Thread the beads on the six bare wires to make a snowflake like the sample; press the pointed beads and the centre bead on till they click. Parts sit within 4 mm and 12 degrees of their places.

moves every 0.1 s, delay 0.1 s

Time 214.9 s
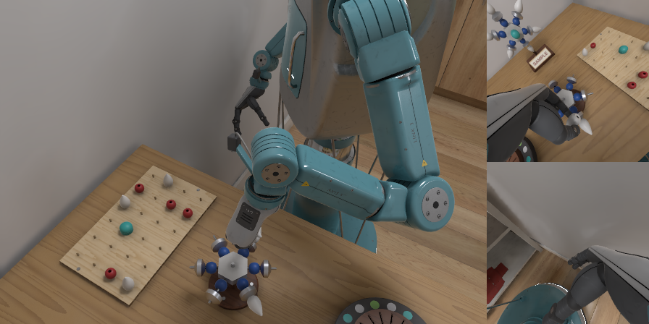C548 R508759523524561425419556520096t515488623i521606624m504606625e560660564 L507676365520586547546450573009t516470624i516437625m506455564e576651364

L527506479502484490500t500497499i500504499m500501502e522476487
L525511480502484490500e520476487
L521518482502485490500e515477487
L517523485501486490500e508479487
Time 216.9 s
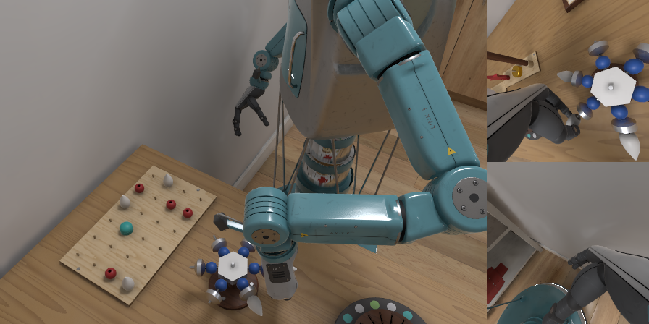C548 R508759523524561425419556520096t515488623i521606624m504606625e560660564 L519689354524577559488442580009t515470624i515437626m506456566e578628347

hold
hold
hold
hold
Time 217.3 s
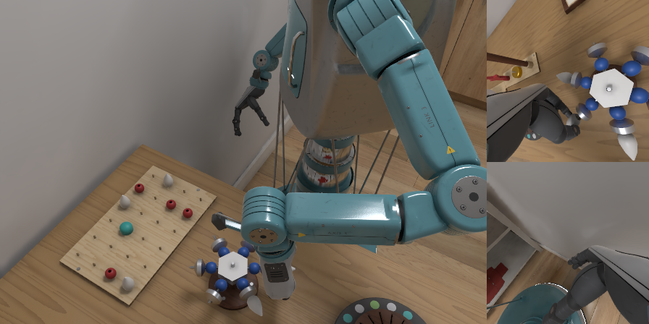C548 R508759523524561425419556520096t515488623i521606624m504606625e560660564 L519689354524577559488442580009t515470624i515437626m506456566e577627346

hold
Le499497498
L499500500e498493496
L496500500e496491494
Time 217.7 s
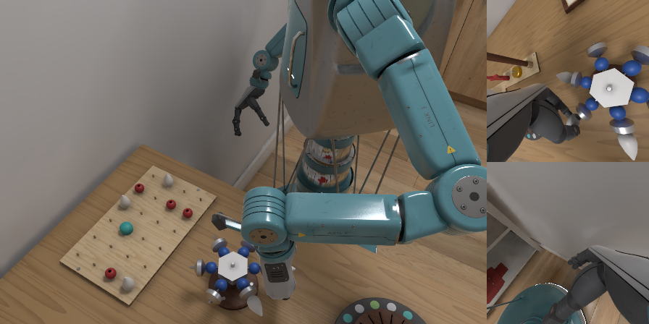C548 R508759523524561425419556520096t515488623i521606624m504606625e560660564 L519689354524577559488442580008t515470624i515437626m506456566e577626346

L495500500e494492494
L496500500e495495496
L497500500
L498500500
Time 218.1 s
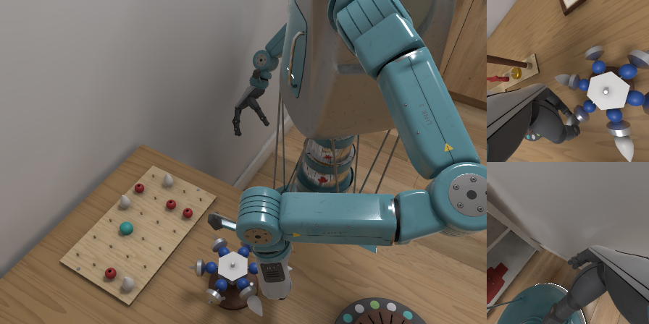C548 R508759523524561425419556520096t515488623i521606624m504606625e560660564 L517689354524577559488442580008t515470624i515437626m506456566e575624344

hold
hold
hold
hold
